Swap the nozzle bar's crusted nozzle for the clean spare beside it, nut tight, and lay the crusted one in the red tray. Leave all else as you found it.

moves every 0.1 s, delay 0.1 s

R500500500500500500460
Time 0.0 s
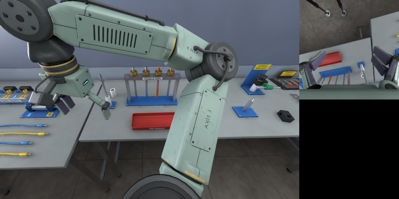C544 R453570306500600500403500523120e538538317

R503498504500503500460
R507496509500508500460
R514491518500515500460
R522487527500523500460
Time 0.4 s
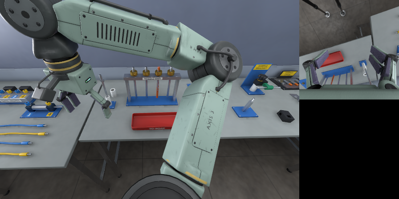C544 R455569308500600500405500530106e540538316

R528485535500529500460
R530485538500532500460
R531489539500532500463
R532494540501533499500
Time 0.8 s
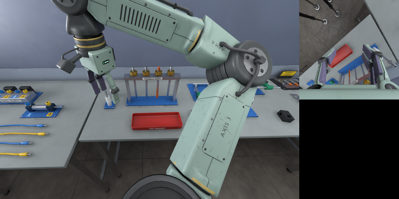C544 R467563323500600499426500567070e549535309

R532498541501533499500
R531499540501532500500
R532500541500532500500e509494487
R532500541500532500500e505492489
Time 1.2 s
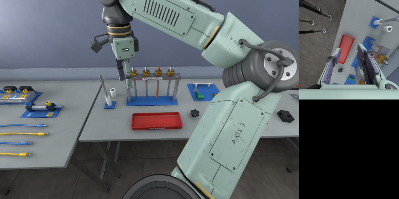C544 R481562341500600500467500594047e556534303

R532500542501533499500
R532500541501532499500
R533500542501533499500
R532500542501533500500
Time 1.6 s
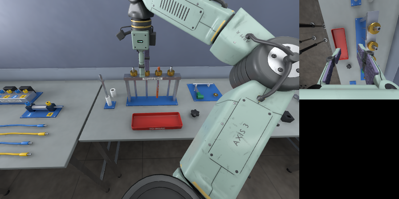C544 R495562358500600499514501599047e557531300

R531500541501532500500
R529500539501530499500e489497507
R523501531501524499500e489497506
R515500522501517500500
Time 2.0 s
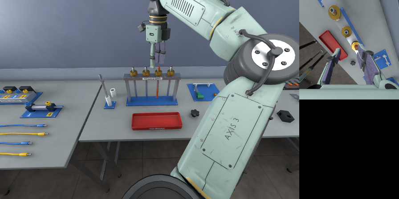C544 R508562375500600499557501582047e553531302

R508500512501509500500
R503500505501504499500
hold
hold
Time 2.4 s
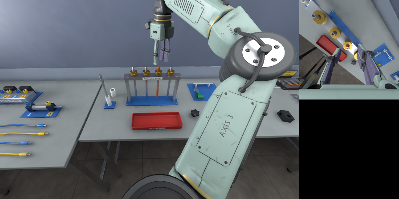C544 R512562380500600500567500574047e551530304

hold
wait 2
R499505499
R498511498
R498520497
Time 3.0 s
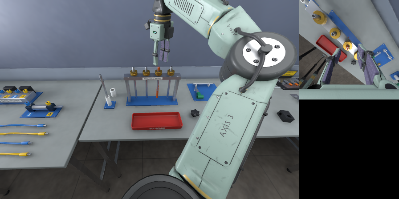C544 R511562380500600500567500574047e551530304

R498525497
R499525499
R500522499
R500515500e505503499
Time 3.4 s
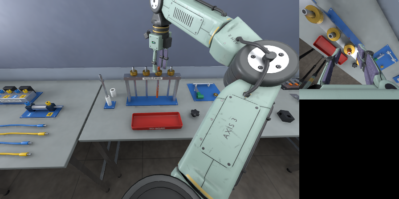C544 R511572379500600500567500574047e555534304

R500507500
R500502500
hold
hold
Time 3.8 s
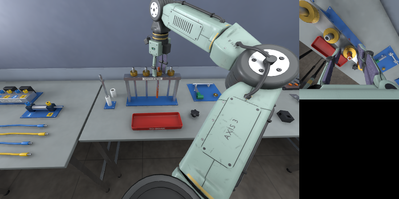C544 R511576379500600500567500574047e557535303

R500500500500500500460
R500500500500500500460
R500501500500500500460
R500501500500500500460
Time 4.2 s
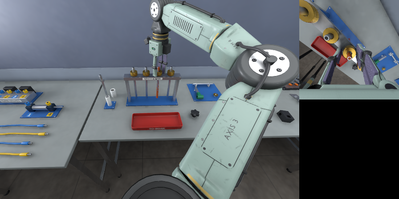C544 R511576379500600500567500574037e557536303

hold
hold
hold
hold
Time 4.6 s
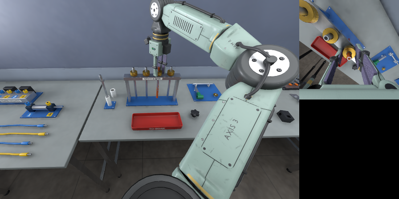C544 R511577379500600500567500574033e557536303

hold
hold
R500500499500477500500
R500500499500453500500e503512506
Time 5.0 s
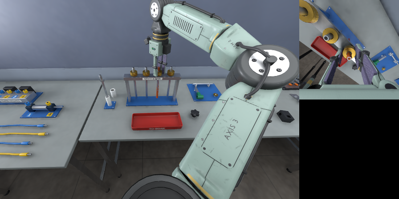C544 R511577379500600500565500576033e557536303

R500500500499443500500
R500500500499444500500e502513507
R500500500499444500500
R500500500499445500500e501512506
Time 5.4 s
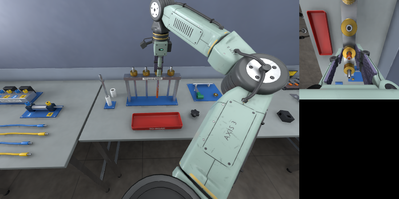C544 R511576379500600500489500599033e558541306

R500500500499444500500
R500500500499444500500e500511505
R500500500499443500500
R500500500500444500500e500509505
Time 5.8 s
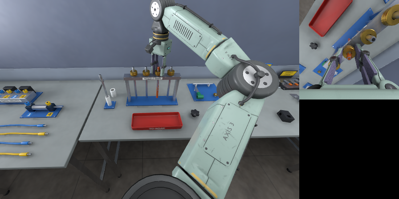C544 R511576379500600500419500558033e559546308

R500500500500444500500e500501501
R500500500500444500500e499497500
R500500500500443500500
R500500500500444500500e499499501
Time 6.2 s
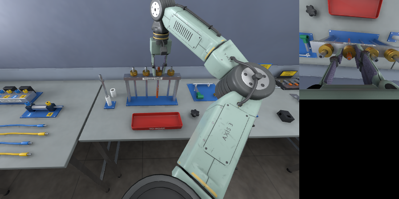C544 R511576379500600500402500479033e559548309

R500500500500444500500e499494498
R500500500500444500500
R500500500500444500500e500504502
R499500500500444500500e500496498
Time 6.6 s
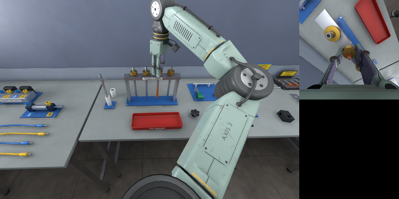C544 R511576379500600500450500414033e559548310

R499500500500444500500e500498499
R500500499500444500500e500502501
R500500499500444500500e500497498
R500500499500444500500e500499499
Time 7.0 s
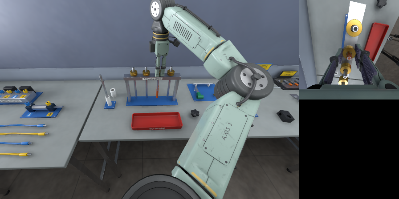C544 R511576379500600500530500405033e558548310

R500500499500444500500
R499500499500444500500e501499499
R499500499500445500500e501495497
R500500499500445500500
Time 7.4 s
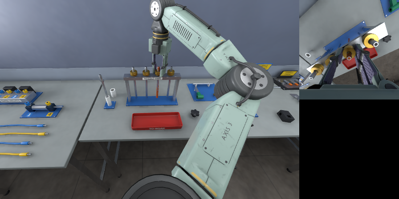C544 R511576379500600500590500457033e558548310

R500500499500442500500e501509503
R500500499500447500500
R500500499500467500500
R500500499500487500500
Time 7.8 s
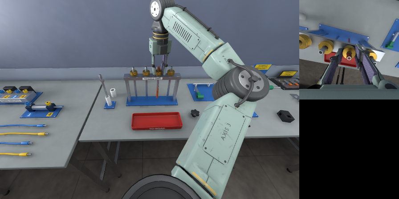C544 R511576379500600500595500533033e558550311

hold
hold
R500500499500499500510
R500500499500501500509
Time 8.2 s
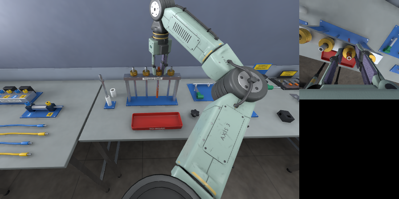C544 R511576379500600500593500538033e558551311

R500500500500519500500e501495496
R500500500500540500500
R500500500500551500500e500491496
R500500500500552500500
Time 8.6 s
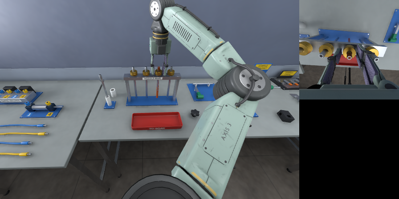C544 R511576378500600500600500501042e558550310

R500500500500553500500e500489494
R500500500500553500500
R500500500500552500500e500489494
R500500501501552500500
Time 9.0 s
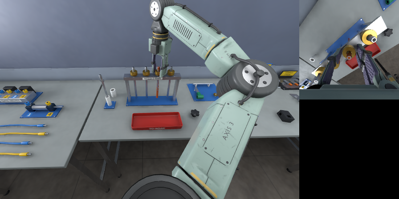C544 R511576378500600500571500430042e558546308

R500500500500552500500e499489494
R501500500500552500500
R500499500500553500500e498487492
R500499500500553500500
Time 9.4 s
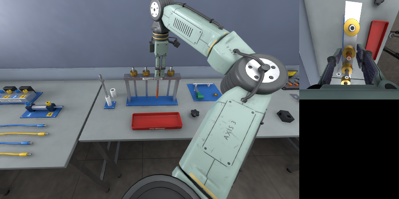C544 R511576379500600500502500400042e558541306

R500500500500552500500e500499499
R500500500500552500500
R500501500500552500500e500500500
R500499500500552500500
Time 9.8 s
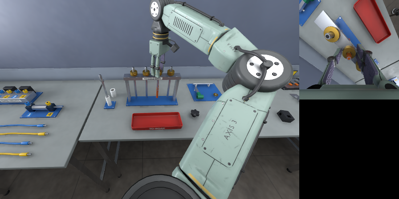C544 R511576378500600500431500428042e557539305

R500500500500552500500e500500499
R500500500500552500500e502504501
R500500500500552500500
R500500500500552500500e500500500
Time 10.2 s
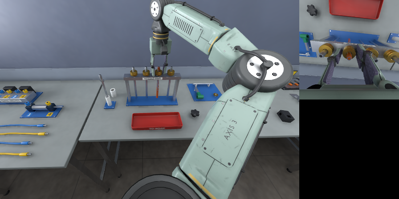C544 R511576379500600500400500496042e557539305

R500500500500553500500
R500500500500552500500e500499499
R500500500500552500500e501503501
R500500500500550500460
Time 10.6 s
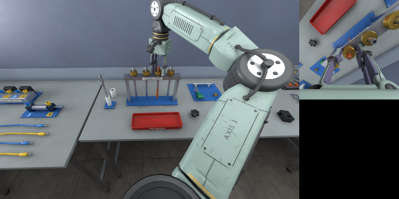C544 R511576379500600500426500568042e557538305

R500500500500533500460
R500500500500511500460
R500500500500482500461
R500500500500459500500
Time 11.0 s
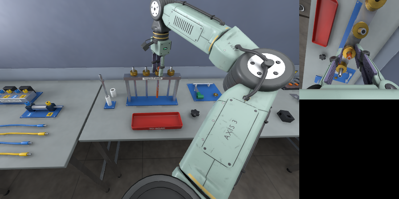C544 R511576379500600500455500589034e557538305

R500500500500448500500e503511505
R500500500500446500500
R500500500500447500500e501511506
R500500500500447500500
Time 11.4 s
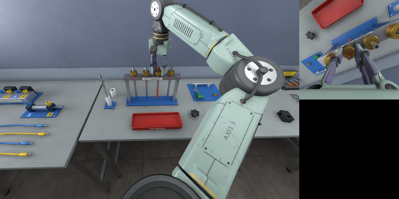C544 R511576379500600500406500534033e558543307

R500500500500447500500e501510504
R500500500500446500500
R499500500500446500500e500508504
R499500500500446500500e500498499
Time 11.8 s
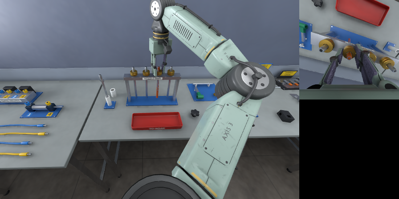C544 R511576379500600500410500457033e559547309

R499500500500446500500e500496498
R499500500500447500500
R499500500500447500500e500501500
R499500499500446500500e500496498
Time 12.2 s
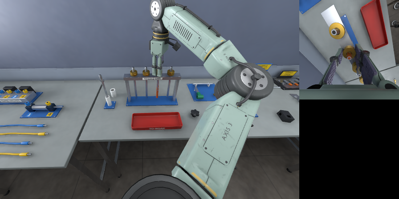C544 R511576379500600500467500405033e558548310

R499500499500447500500e500500500
R499500499500447500500e500503502
R499500499500447500500e500497499
R499500499500447500500e500498499
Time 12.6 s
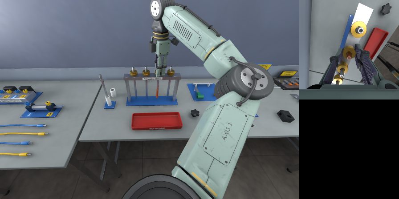C544 R511576379500600500544500410033e558548309

R499500499500447500500
R499500499500446500500e500499499
R500500499500447500500e500495498
R500500499500447500500
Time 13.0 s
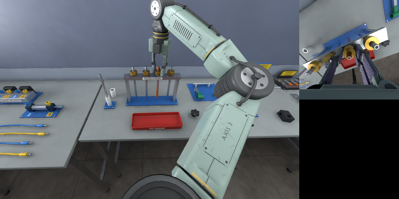C544 R511575379500600500595500469033e558548309

R500500499500447500500e500507504
R500500499500450500500
R500500499500468500500
R500500499500488500500
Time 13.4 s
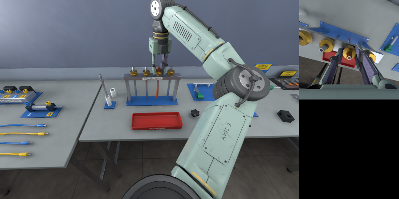C544 R511575379500600500592500540033e558550310

hold
hold
R500500499500498500510
R500500499500500500509
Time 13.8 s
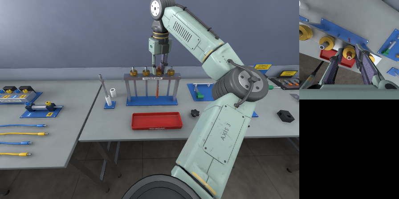C544 R511575379500600500590500544033e558551311

R500500500500520500500e500494497
R500500500500541500500
R500500500500551500500e500490495
R500501500500553500500
